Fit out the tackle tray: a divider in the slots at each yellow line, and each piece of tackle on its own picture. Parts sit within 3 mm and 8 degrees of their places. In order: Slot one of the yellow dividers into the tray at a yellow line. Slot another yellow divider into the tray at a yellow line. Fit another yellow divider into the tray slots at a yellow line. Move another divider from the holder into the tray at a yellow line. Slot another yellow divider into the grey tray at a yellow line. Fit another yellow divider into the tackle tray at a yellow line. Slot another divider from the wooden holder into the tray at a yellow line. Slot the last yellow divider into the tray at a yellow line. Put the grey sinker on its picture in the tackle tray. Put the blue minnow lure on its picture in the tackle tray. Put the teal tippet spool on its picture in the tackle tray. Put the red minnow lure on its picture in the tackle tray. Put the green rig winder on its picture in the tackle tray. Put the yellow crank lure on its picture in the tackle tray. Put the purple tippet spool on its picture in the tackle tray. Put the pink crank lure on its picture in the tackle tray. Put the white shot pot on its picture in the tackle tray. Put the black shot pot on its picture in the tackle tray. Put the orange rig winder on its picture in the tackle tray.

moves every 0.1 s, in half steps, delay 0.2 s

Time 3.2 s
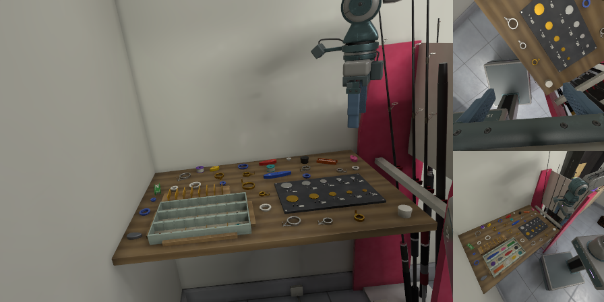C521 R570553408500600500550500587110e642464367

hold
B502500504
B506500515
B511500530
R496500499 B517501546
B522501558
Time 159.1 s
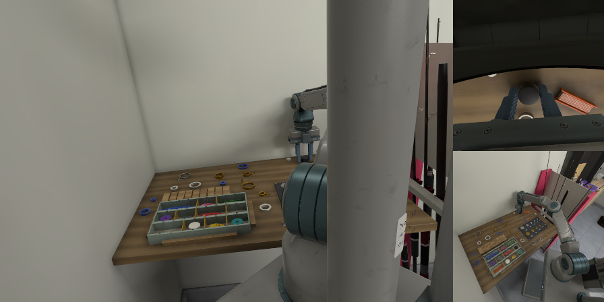C521 R563621513500600500600500502034e578547428

R500500500500500500497
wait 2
R500488500
R500474500
R500458500
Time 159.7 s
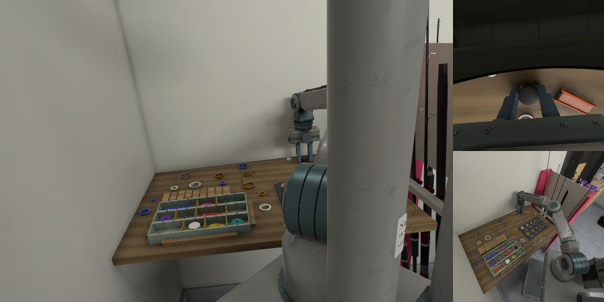C521 R563620513500600500600500502031e578546428

R499452498
R489452487
R476456471
R455464448
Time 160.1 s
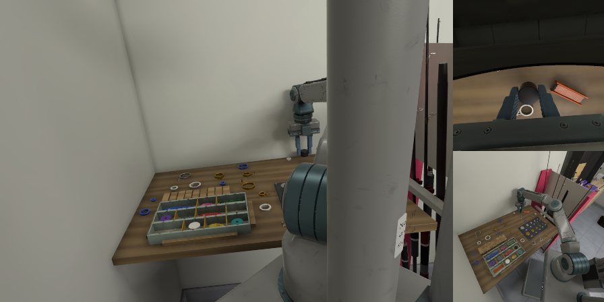C521 R562611512500600500600500503031e578541426

R436476426
R425486411
R422494408
R420498406
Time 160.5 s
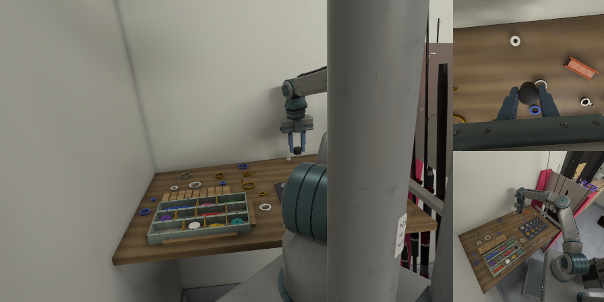C521 R550606498500600500600500502031e583529418

R418500405
R418498405
R420500406
R420500406
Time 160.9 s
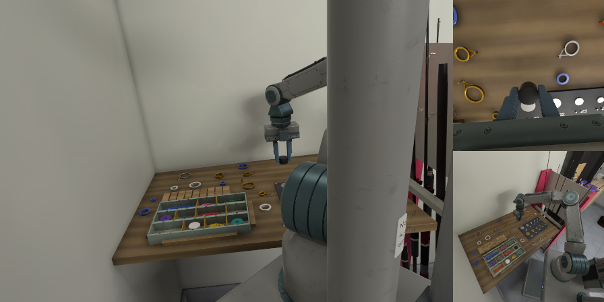C521 R534605478500600500600500502031e584518411

R418500407
R418502407
R418506407e470472497
R420512406e467476502
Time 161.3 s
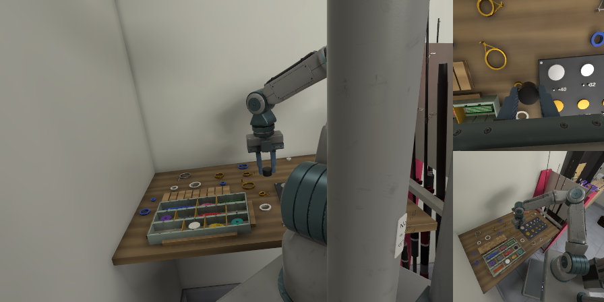C521 R519606461500600500600500502031e581511408

R422518408e459478508
R428520416500500500500e453482513
R437520429
R457514450
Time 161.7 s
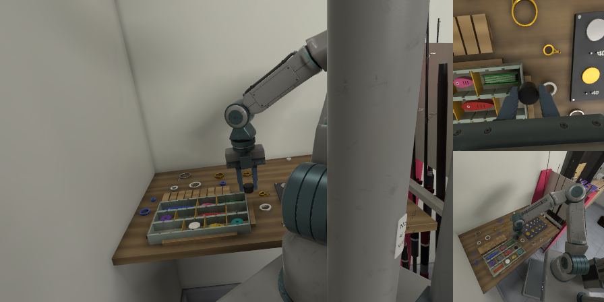C521 R501609439500600500600500502031e570505410

R475510469
R489506485
hold
hold
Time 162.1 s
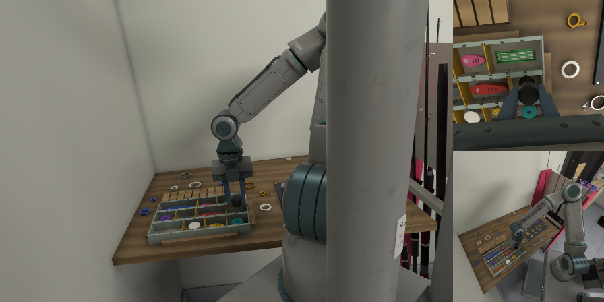C521 R495612431500600500600500502031e565503411

hold
R498504500
R498512500
R498522500
R500530500
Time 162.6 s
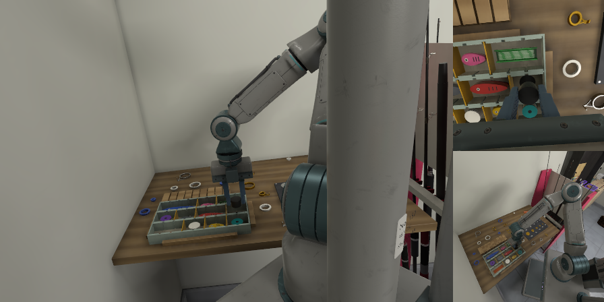C521 R495613431500600500600500502031e565504412

R502532500
R500528500
R500518498
R500510500500500500503
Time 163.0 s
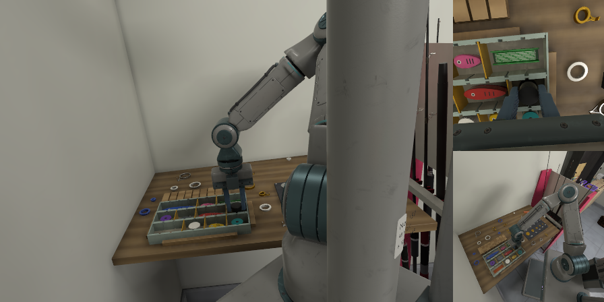C521 R495619431500600500600500502031e563507415

hold
hold
hold
R500488500
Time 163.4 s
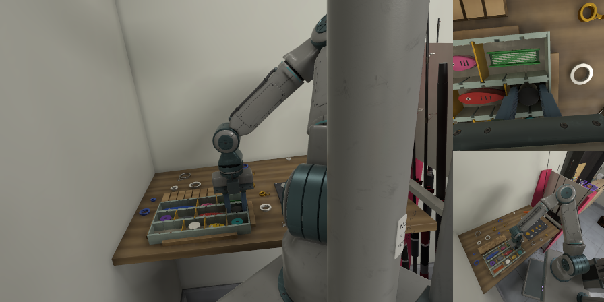C521 R495621431500600500600500502034e563508416

R500474500
R500462498
R502454500
R511452513500496500500
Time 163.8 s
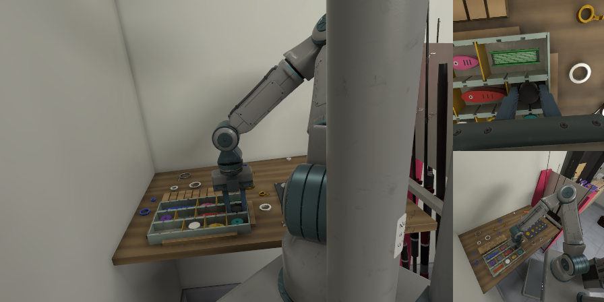C521 R495617431500600500600500502034e564505414

R524454529500492500500
R546466555500486500500
R563476578500480500503
R573488595500476500500
